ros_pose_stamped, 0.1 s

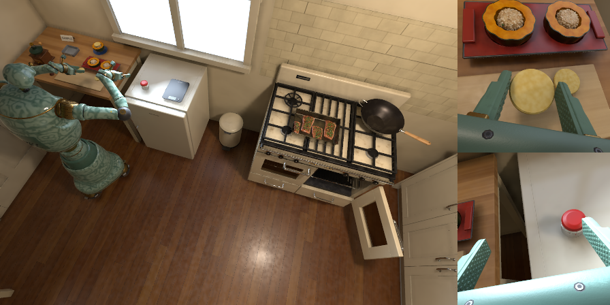R 526 -331 1077, 76 0 -65, 0 -100 1, 110. L 547 71 977, 70 -25 -67, -34 -94 0, 53. Base. Camera -561 -1398 2474, 44 8 -90, 26 -96 4
right_pose: {position: {x: 0.5262, y: -0.3314, z: 1.0766}, orientation: {x: 0.907, y: 0.002, z: 0.420, w: 0.002}}
right_gripper: {position: 0.1100}
left_pose: {position: {x: 0.5465, y: 0.0712, z: 0.9772}, orientation: {x: 0.900, y: -0.157, z: 0.400, w: 0.069}}
left_gripper: {position: 0.0528}
base: {forward: 0.0000, left: 0.0000, turn_left: 0.000}

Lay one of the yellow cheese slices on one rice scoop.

right_pose: {position: {x: 0.5266, y: -0.3314, z: 1.0762}, orientation: {x: 0.907, y: 0.002, z: 0.421, w: 0.002}}
left_pose: {position: {x: 0.5927, y: 0.0740, z: 0.9806}, orientation: {x: 0.902, y: -0.145, z: 0.401, w: 0.064}}
left_gripper: {position: 0.0510}
base: {forward: 0.0001, left: 0.0000, turn_left: 0.000}
